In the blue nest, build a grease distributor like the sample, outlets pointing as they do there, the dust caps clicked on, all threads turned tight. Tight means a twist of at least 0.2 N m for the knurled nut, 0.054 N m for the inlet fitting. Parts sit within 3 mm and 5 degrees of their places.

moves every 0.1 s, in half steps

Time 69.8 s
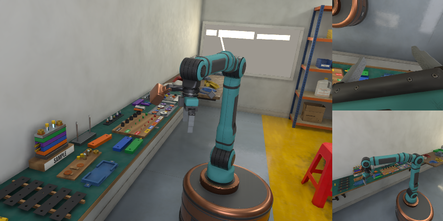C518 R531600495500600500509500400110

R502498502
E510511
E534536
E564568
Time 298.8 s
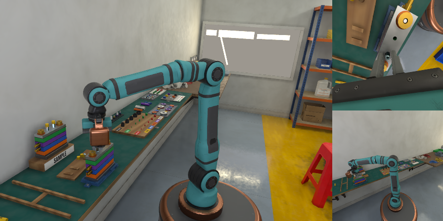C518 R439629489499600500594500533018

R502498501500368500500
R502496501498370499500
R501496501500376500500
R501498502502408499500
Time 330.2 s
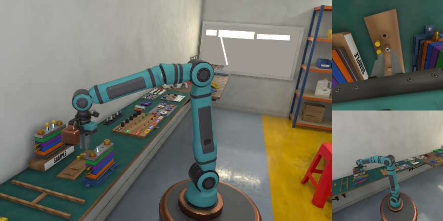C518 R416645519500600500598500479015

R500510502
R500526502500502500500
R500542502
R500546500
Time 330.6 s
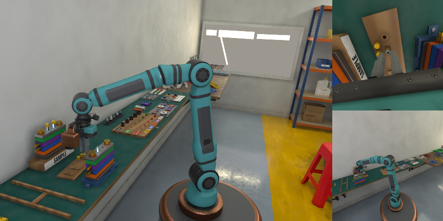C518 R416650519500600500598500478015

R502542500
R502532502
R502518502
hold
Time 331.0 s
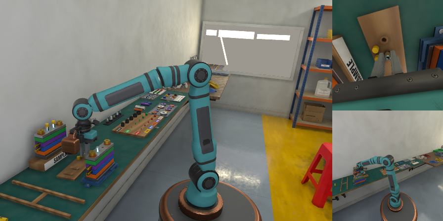C518 R416655519500600500598500478015

hold
R502496500500500500485
hold
hold
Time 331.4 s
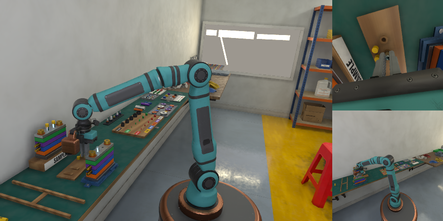C518 R416655519500600500598500478010

R500498502
hold
hold
R502478502500496500500
R502454500500486500500
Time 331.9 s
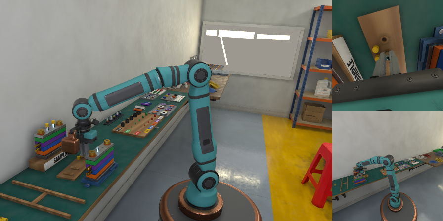C518 R416654519500600500598500479010

R504418499500456500500
R505396497500426500500
R511386494500400500500
R518390490500390500500
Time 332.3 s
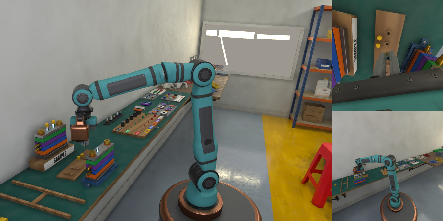C518 R417637518500600500597500524010

R525400482500386500500
R536412476500386500500
R547428464500384500500
R559444455501384498500
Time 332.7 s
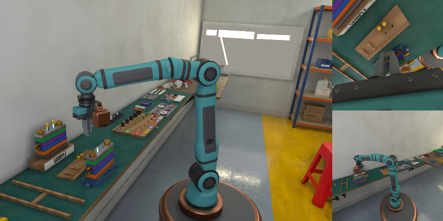C518 R423622513499600500559501581010

R570464447500384500500
R579484441500388500500
R579506442500398500500
R573520445500412498500
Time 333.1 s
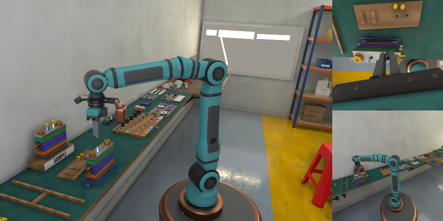C518 R436620503499600500497500600010

R555530460500436498500
R537530475500458498500
R518520489500480500500
hold
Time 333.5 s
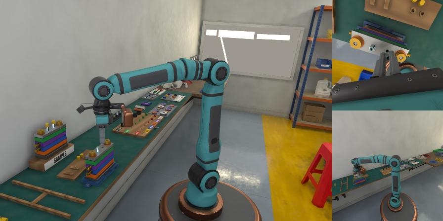C518 R442625499500600500473500596010

hold
R501498502
hold
R501500502
R502506501
R502514501
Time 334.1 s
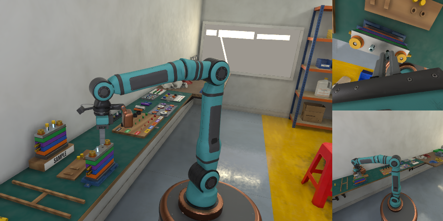C518 R442626499500600500472500596010

R501516502
R501514502
hold
hold
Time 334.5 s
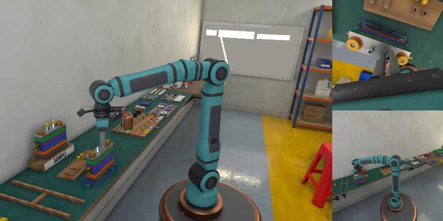C518 R442628499500600500472500596010

hold
R501500502500544500500
R501500502500590500500
R501500502500626500500
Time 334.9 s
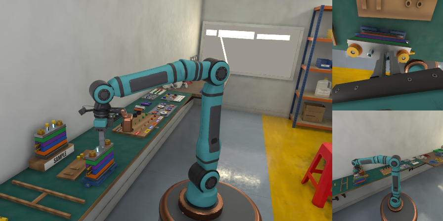C518 R442628499500600500503500600010

R502500502500634500500
R500500502500636500500
R501500502500636500500
R501500502500638500500
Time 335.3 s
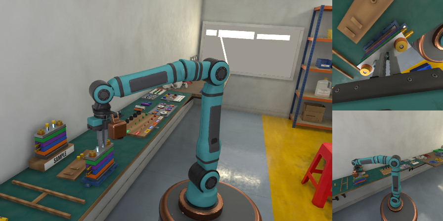C518 R442629499500600500575500566010

R501500501499638501500
R502500501499636502500
R500500500499636502500
R500500500500636500500
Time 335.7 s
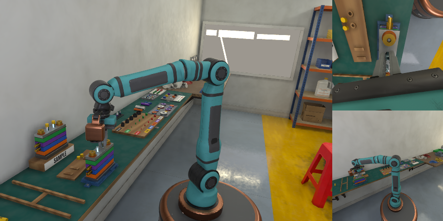C518 R442629499500600500599500490010

R500500500500638500500
R500500500500636502500
R500500500501636502500
R500500500501636502500
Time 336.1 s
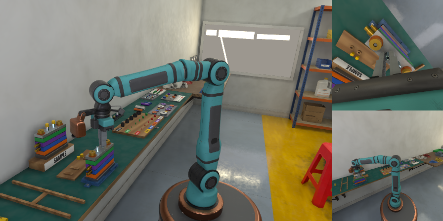C518 R442629499500600500560500420010

R500500500500638500500
R499500502500636500500
R499500502500636500500
R500500502502636500500
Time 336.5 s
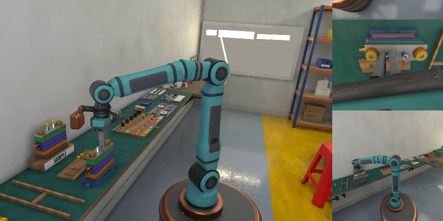C518 R442629499500600499493499400010

R500500502502638500500
R501500502502636499500
R501500502501636502500
R500500503501636502500
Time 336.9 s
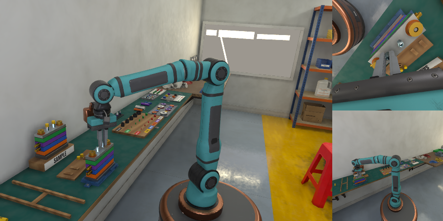C518 R442629499500600500416500446010

R500500503500638500500
R499500502500638500500
R499500502500636500500
R500500502500636500500
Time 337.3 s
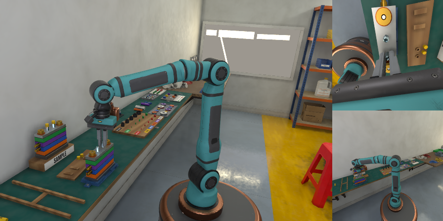C518 R442629499500600500403500525010

R500500502500628500500
R501500502500592500500
hold
hold
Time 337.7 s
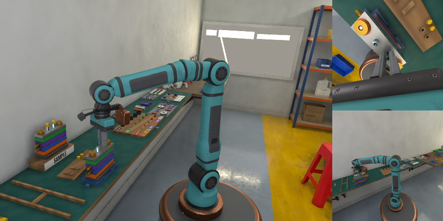C518 R442629499500600500427500569010

hold
hold
R501500501500500500510
R501500501500500500508
hold
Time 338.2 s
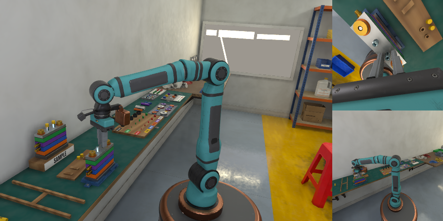C518 R442629499500600500427500569020

hold
R501496501500476500500
R501496501500434500500
R501496501500396500500
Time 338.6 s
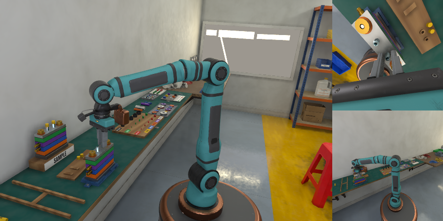C518 R442629499500600500419500558018

R503496500500376500500
R503496501500370500500
R502498501500368500500
R502498502500368500500
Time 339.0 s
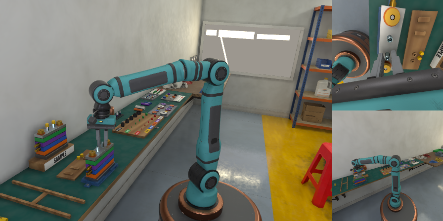C518 R442629499500600500401500485018

R502498502500368502500
R501498503499370502500
R502498501499370502500
R501498501500370500500
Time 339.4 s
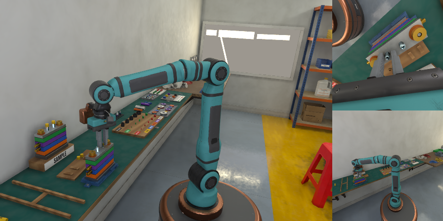C518 R442629499500600500434500425018

R503498500500368500500
R503496501500368500500
R502496501498368500500
R502496502498370500500
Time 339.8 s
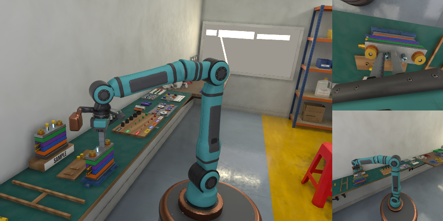C518 R442629499500600500517500401018

R502498502500370500500
R501498503500370500500
R502498501500368500500
R501498501500368500500
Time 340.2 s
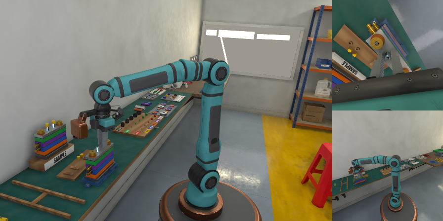C518 R442629499500600500582500443018

R501498502500368500500
R501498502500370500500
R500498502500370498500
R502498502500370498500
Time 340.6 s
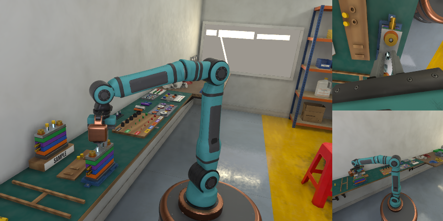C518 R442629499500600500598500519018

R502498502500368500500
R502496501500368500500
R502496501500368500500
R501498501500390500500
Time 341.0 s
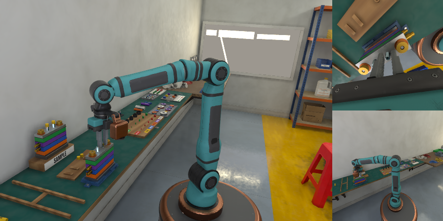C518 R442629499499600500555500584018

R501498502500426500500
R503498501500462500482
hold
hold
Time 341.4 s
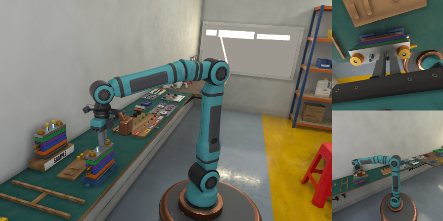C518 R442629499499600500523500597010

hold
R502498501500524500500
R502498501500568498500
R502498501499608498500
